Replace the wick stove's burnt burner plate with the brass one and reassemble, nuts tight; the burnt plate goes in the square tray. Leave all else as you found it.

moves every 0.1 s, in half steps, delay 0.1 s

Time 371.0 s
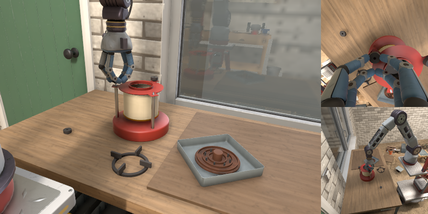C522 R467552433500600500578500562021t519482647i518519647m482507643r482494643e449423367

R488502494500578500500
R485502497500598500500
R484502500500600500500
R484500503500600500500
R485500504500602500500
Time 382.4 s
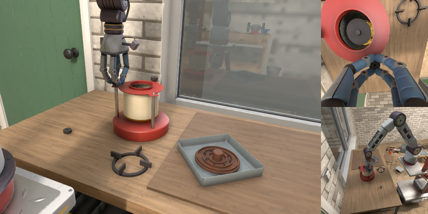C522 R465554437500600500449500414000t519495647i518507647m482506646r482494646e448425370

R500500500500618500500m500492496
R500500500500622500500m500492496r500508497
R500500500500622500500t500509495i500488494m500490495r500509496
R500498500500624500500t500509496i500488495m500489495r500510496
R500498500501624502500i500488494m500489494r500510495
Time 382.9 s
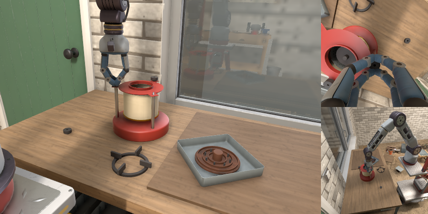C522 R465554437501600500400501503000t519497646i518505646m482504646r482497645e448425370

R500498500501622502500t499508496
R500498500498622501500t499506497i500491496m500491496r500508496
R500498500498622501500
R500498500500622500500t499507496i500489495m500490495r500510495
R500498500500624500500
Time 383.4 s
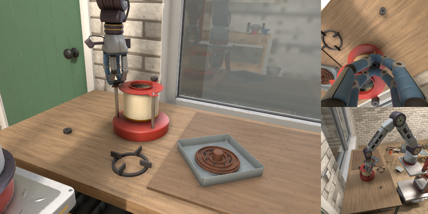C522 R465554437500600499459500591000t520498646i518505646m482504646r482497645e448426370

R500498500501624502500
R500498500501622502500t499508496i500488494m500489494
R500498500500622500500
R500498500500622500500
R499498498500622500500
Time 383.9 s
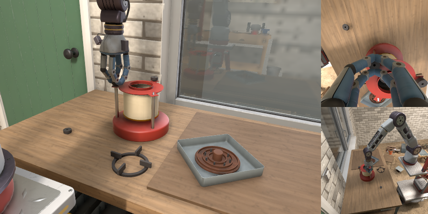C522 R465554437500600500565500576000t520497646i518504646m482503645r482497645e448426370

R500498500500622500500
R500498500500624500500i500489494
R500498500500624500500
R500498500500622500500m500489495
R500498500500622500500
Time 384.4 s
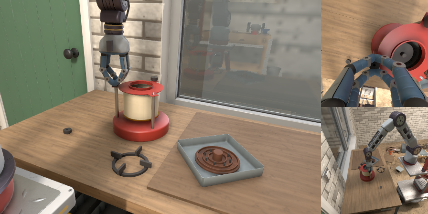C522 R465554436500600500597500474000t520497646i518504646m482503645r482497645e448426370

R500498500500622500500
R500498500500622500500
R500498500500622500500t499503498i500494497m500495497r500505497
R500498500500606500500t499494500i500504500m500505500r500495500
R500498500500524500500t499488501i500511501m500512501r500488501
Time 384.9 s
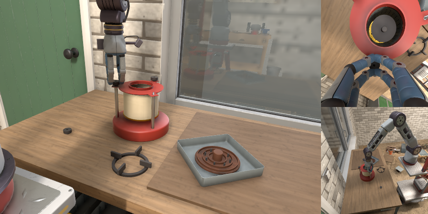C522 R465554436500600500521500402000t520497646i518504645m482504646r482497645e448426370

R500498500500434500500t499487501i500513501m500512501r500487502
R500500500500388500500t499490500i500512501m500512501r500487501
R500502500500378500500t500496500i500505501m500505501r500494501
R500500500500378500500t499500500i500501500m500501500r500499500
R500500500502378499500t500501500i500499500
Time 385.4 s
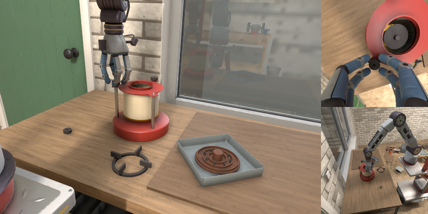C522 R465554436500600500578500437019t518483646i518518647m482518647r482482647e448426370

R500500500502378499500
R500500500500376500500
R500500500500376500500
R500500500500378500500
R500500500500378500500
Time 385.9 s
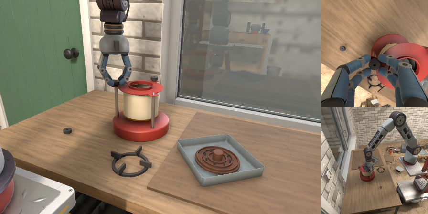C522 R465554437500600500590500543017t518484646i518517647m482517647r482483647e448425370

R500500500499378498500
R500500500499378498500
R500500500500378500500
R500500500500378500500
R500500500500378500500
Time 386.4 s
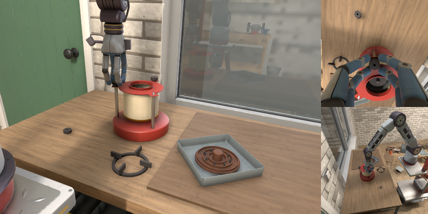C522 R465554436500600500501500600017t518484646i518517647m482517647r482484647e448426370

R500500500500378500500
R500500500500378500500
R500500500500378500500
R500500500500378500500
R500500500500378500500
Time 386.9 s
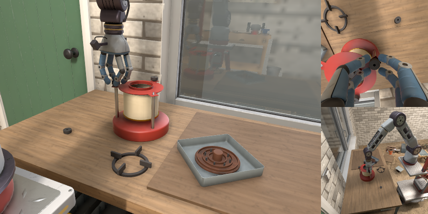C522 R465554437500600500410500544017t518484646i518517647m482517647r482484647e448425370

R500500500502376499500t500501500i500498500m500498500r500502500
R500500500502376499500t500505500i500495500m500495500r500505500
R500500500499378498500
R500500500499378498500t500505500i500495500m500495500r500505500
R500500500500394500500t500505500i500495500m500495500r500505500
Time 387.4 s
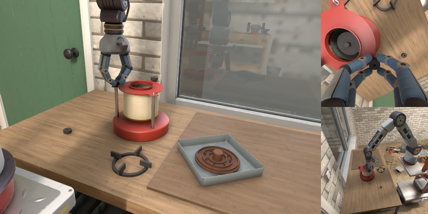C522 R465554437500600500421500438009t518488646i518513647m482513647r482488647e448425370

R500500500500478500500t500505500i500495500m500495500r500505500
R500500500500568500500t500505500i500495500m500495500r500505500
R500500500500612500500t500504500i500495500m500495500r500505500
R500500500500622500500t500503498i500495498m500494497r500505498
R500502500500622500500t500506496i500491495m500489494r500509495
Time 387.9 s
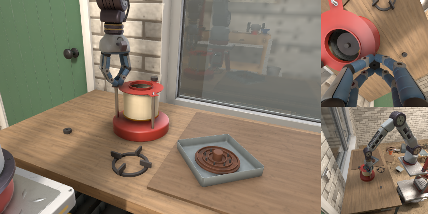C522 R465554437500600500409500459000t518493647i518507647m482508648r482493647e448426370

R500502500500622500500t500509495i500487493m500486492r500512493
R500500500500624500500i500489494m500487494r500511494
R500498500501624502500i500489494r500511494
R500498500501622502500r500511495
R500498500500622500500
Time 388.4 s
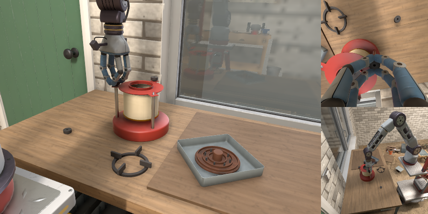C522 R465554437500600500424500565000t519494646i518505646m482507646r482495645e448426370

R500500500500622500500i500489495
R500500500500622500500
R500498500500624500500
R500498500501624502500
R500498500501622502500
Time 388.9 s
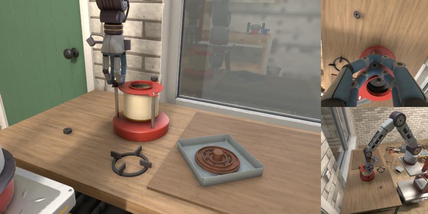C522 R465554437500600500526500597000t519494646i518506646m482507646r482495646e448426370

R500500500500622500500
R500500500500622500500
R500498500500622500500
R500498500501622502500
R500500500501624502500
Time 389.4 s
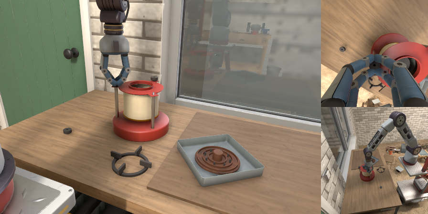C522 R465554437500600500598500519000t519494646i518505646m482507646r482495646e448426370

R500498500500624500500
R500498500498622501500
R500500500500622500500
R500500500500622500500t500506498i500492497m500491496r500507497
R500498500500622500500t500501500i500499500m500498499r500501500
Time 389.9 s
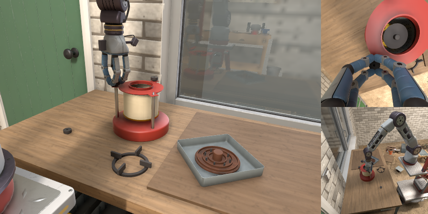C522 R465554437500600500560500420000t519494646i518505646m482507646r482495646e448426370

R500500500500614500500t500497501i500503501m500503501r500496501
R500500500500574500500t500494500i500507500m500506500r500493500
Rt500494500i500507500m500506500r500493500
Rt500493500i500510501m500508500r500490501
R500500500500500500500i500509501m500505500r500491501
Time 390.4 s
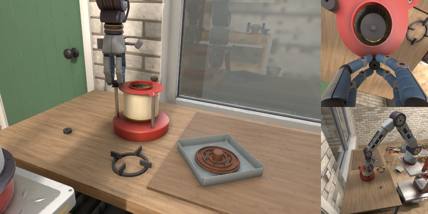C522 R465554437500600500498500400008t519488647i518511646m482512646r482489646e448426370

Ri500504500r500495500
R500500500500492500500r500499500
R500500500500450500500i500499500r500501500
R500500500500404500500i500499500
R500500500500382500500r500501500
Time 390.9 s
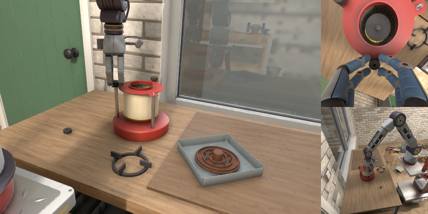C522 R465554437500600500522500402017t519484647i518517647m482516646r482483647e448426370

R500500500500378500500
R500500500500378500500
R500500500500378500500
R500500500502378499500
R500500500502378499500
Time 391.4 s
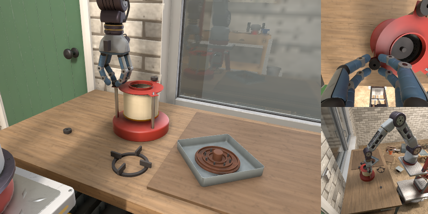C522 R465554437500600500597500477016t519484647i518516647m482516646r482484647e448426370

R500500500500378500500
R500500500500378500500
R500500500500378500500
R500500500500378500500
R500500500499378498500
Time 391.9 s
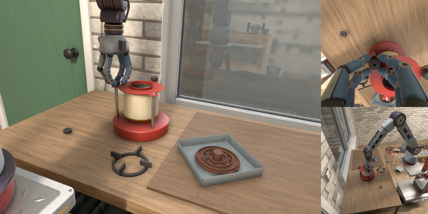C522 R465554437500600500563500578016t519484647i518516647m482516646r482484647e448426370

R500500500500378500500
R500500500500378500500
R500500500500378500500
R500500500502376499500
R500500500502376499500
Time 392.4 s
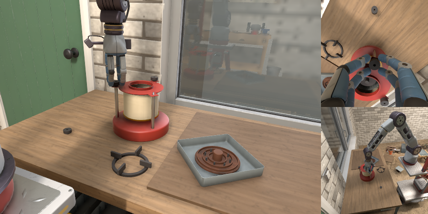C522 R465554437500600500457500591016t519484647i518516647m482516646r482484647e448426370

R500500500499378498500
R500500500499378498500
R500500500500378500500
R500500500500378500500t500502500i500498500m500499500r500502500
R500500500500378500500t500505500i500495500m500495500r500505500
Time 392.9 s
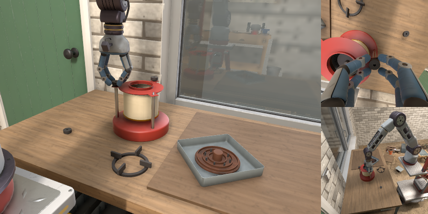C522 R465554437500600500400500501016t519484647i518516647m482516646r482484647e448426370

R500500500500378500500t500505500
R500500500500378500500t500505500i500495500m500495500r500505500
R500500500502394499500t500505500i500495500m500495500r500505500
R500500500502476499500t500505500i500495500m500495500r500505500
R500500500500566500500t500505500i500495500m500495500r500505500
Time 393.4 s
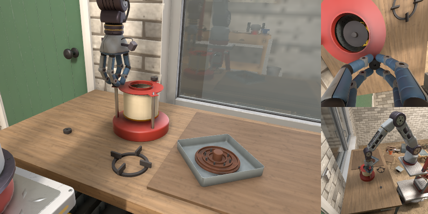C522 R465554437500600500445500416002t519491647i518510647m482510647r482490647e448426370

R500500500498614501500i500495500m500495500r500505500
R500500500500622500500t500504498i500495498m500495498r500505498
R500502500500622500500t499507496i500490495m500490495r500509495
R500502500500624500500t499510495i500487493m500486493r500512493
R500500500498624501500
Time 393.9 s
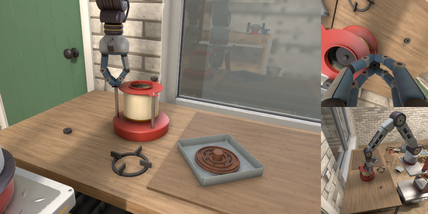C522 R465554437500600500400500503000t519494647i518506646m482507647r482494646e448426370

R500498500500622500500i500487494r500512495
R500500500500622500500
R500500500501622502500
R500500500501622502500r500512494
R500498500500624500500
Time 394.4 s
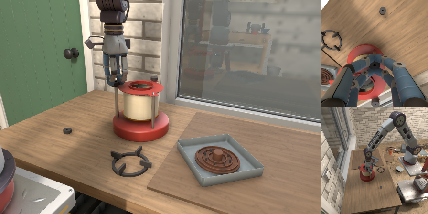C522 R465554436500600500459500591000t519494647i518506646m482507646r482495646e448426370

R500500500500624500500
R500500500500622500500
R500498500501622502500
R500500500501622502500
R500500500500622500500
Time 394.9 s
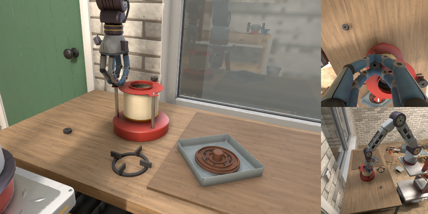C522 R465554436500600500565500576000t519494647i518506646m482507646r482495646e448426370

R500500500498622501500
R500500500500624500500
R500500500500624500500
R500498500500622500500
R500500500500622500500
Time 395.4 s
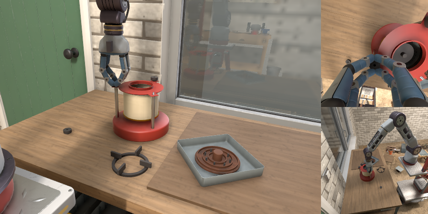C522 R465554437500600500597500474000t519494647i518506646m482507646r482495646e448426370

R500500500500622500500
R500500500500622500500t500507497i500491496m500490496r500508496
R500500500500622500500t500502499i500497499m500497499r500502499
R500500500500608500500t500498500i500502500m500502500r500497500
R500500500500528500500t500495500i500506500m500505500r500494500
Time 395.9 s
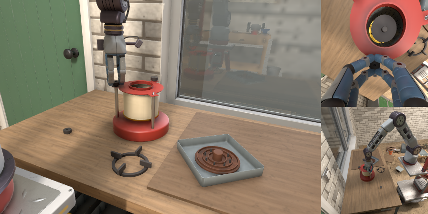C522 R465554437500600500520500402000t519493647i518506646m482507647r482494646e448426370

R500500500500440500500t500492500i500510500m500509500r500490501
R500500500500396500500t500491500i500511500m500510500r500488501
R500500500500386500500t500494500m500506500r500492501
R500500500500386500500t500498500i500503500m500502500r500497500
R500500500500386500500r500501500
